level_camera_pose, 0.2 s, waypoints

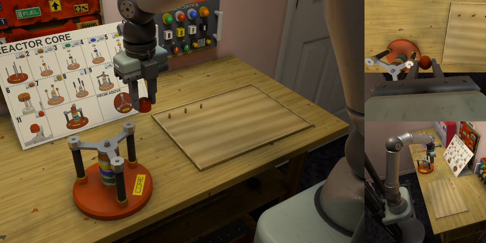R -85 434 693, 0 100 1, 81 0 59, 33. Base. Camera 1479, 1 58 82, 100 -1 0
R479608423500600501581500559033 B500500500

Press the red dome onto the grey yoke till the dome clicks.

R466608403500600500579500561000 B500499500
